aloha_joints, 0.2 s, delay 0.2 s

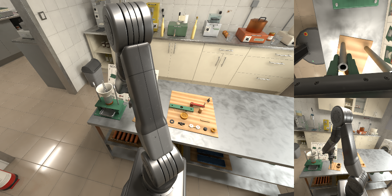R joints -41 36 107 0 37 -50, 395 210 135, 0 0 -100, 100 3 0, 19. Torso joints 538. Base. Head 13 45. Camera -90 20 762, 69 16 -71, 23 -97 0
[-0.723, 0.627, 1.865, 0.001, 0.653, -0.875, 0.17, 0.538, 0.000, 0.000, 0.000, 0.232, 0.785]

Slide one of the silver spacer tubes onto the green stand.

[-0.725, 0.514, 1.830, 0.002, 0.801, -0.874, 0.00, 0.538, 0.000, 0.000, 0.000, 0.231, 0.785]
